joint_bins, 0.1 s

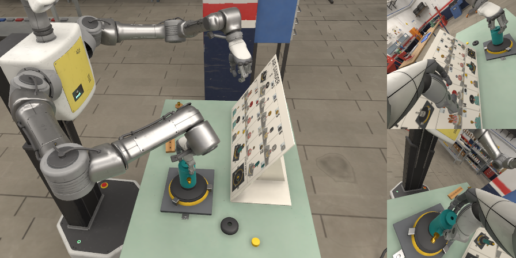R joints 70 65 -65 98 126 -79 -77, 577 -246 145, 0 0 -100, -51 86 0, 50, tips 13 17 134, 27 83 135, 7 84 135, -11 46 61. L joints 66 44 -37 92 79 -79 -5, 731 139 254, 0 0 -100, -54 84 0, 15, tips 16 -29 122, 18 -72 124, 7 -47 80, -11 -44 71. Torso joints 776. Base. Camera 729 -917 910, -13 74 -66, 99 14 -4

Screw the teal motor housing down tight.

127 131 128 131 126 135 138 88 128 129 127 128 127 128 128 127 128 128 128 128 128 128 128 128 128 128 128 35 128 128 128 128 128 128 128 128 128 128 128 128 128 128 128 128
